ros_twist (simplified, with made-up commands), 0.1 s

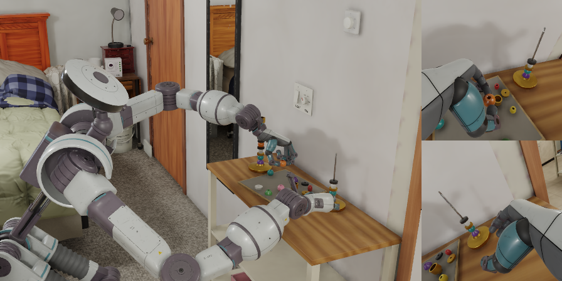R 941 -106 899, 13 85 -50, 99 -16 -1, 59, tips 22 19 153, 30 98 155, 6 98 154. L 877 163 934, 8 -50 -86, -96 -26 6, 12, tips 24 -35 133, 26 -79 136, 9 -55 82. Base. Camera 370 -1829 1787, 10 93 -34, 99 -10 0

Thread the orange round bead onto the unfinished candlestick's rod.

right_twist: {linear: {x: 0.000, y: 0.000, z: 0.000}, angular: {x: 0.00, y: 0.00, z: 0.00}}
right_gripper: {position: 0.059}
right_thumb: {thumb_x: 0.000, thumb_y: 0.000, thumb_z: 0.000}
right_index: {index_x: 0.000, index_y: 0.000, index_z: 0.000}
right_middle: {middle_x: 0.000, middle_y: 0.000, middle_z: 0.000}
left_twist: {linear: {x: 0.145, y: -0.130, z: 0.145}, angular: {x: -0.08, y: -0.07, z: 0.61}}
left_gripper: {position: 0.000}
left_thumb: {thumb_x: 0.000, thumb_y: -0.010, thumb_z: -0.010}
left_index: {index_x: 0.000, index_y: 0.000, index_z: 0.000}
left_middle: {middle_x: 0.000, middle_y: 0.000, middle_z: 0.000}
cmd_vel: {linear: {x: 0.000, y: 0.000}, angular: {z: 0.00}}
